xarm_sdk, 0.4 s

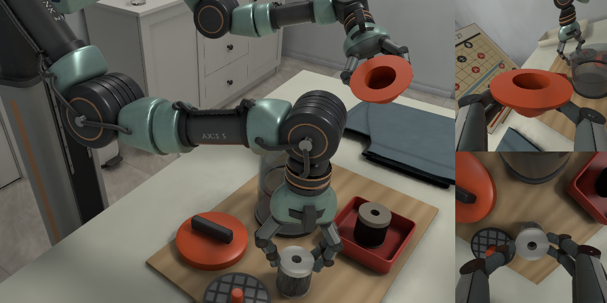R 589 -324 873, 0 0 -100, 94 34 0, 44, tips 0 -30 145, 12 31 146, -12 30 146. L 675 7 1025, 37 -85 -38, -87 -18 -45, 55, tips 0 36 145, 12 -36 146, -12 -36 146. Base. Camera 626 -768 1372, -26 78 -57, 95 31 0
right.set_servo_cartesian([589.0, -324.2, 872.9, -179.8, 0.2, 110.0])
right.set_gripper_position(297)
right.move_thumb(0.0, -30.4, 144.6)
right.move_index(11.5, 31.4, 146.3)
right.move_middle(-11.5, 30.3, 146.3)
left.set_servo_cartesian([675.0, 6.8, 1024.5, -130.1, -54.1, -122.0])
left.set_gripper_position(368)
left.move_thumb(0.0, 35.8, 145.0)
left.move_index(11.5, -35.6, 146.3)
left.move_middle(-11.5, -36.2, 146.4)
base.move(0.0, 0.0, 0.0)

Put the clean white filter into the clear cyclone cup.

right.set_servo_cartesian([591.8, -316.3, 927.1, -185.5, -0.4, 110.0])
right.set_gripper_position(199)
right.move_thumb(0.0, 0.6, 132.7)
right.move_index(11.5, 4.5, 138.3)
right.move_middle(-11.5, 4.5, 138.4)
left.set_servo_cartesian([675.0, 6.9, 1024.5, -130.1, -54.2, -122.0])
left.set_gripper_position(268)
left.move_thumb(0.0, 3.3, 134.2)
left.move_index(11.5, -7.8, 138.4)
left.move_middle(-11.5, -8.4, 140.1)
base.move(-0.1, -0.2, 0.0)
